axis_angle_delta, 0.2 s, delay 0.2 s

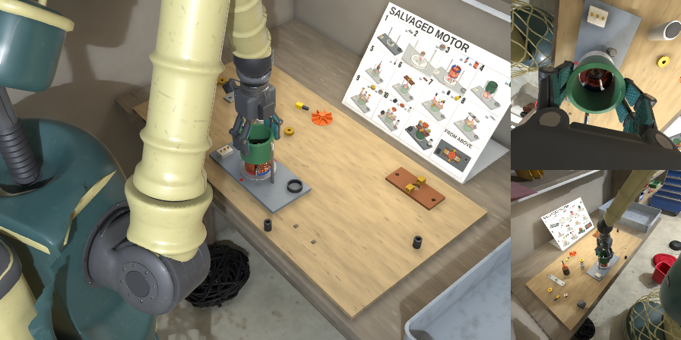R 562 -138 128, 0 0 -100, 91 -41 0, 79. Base. Camera -371 -651 1068, 62 35 -70, 46 -89 -3

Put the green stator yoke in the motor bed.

position: 0.0 0.0 -2.8; gripper: 6.9
base: 0.0 0.0 0.0
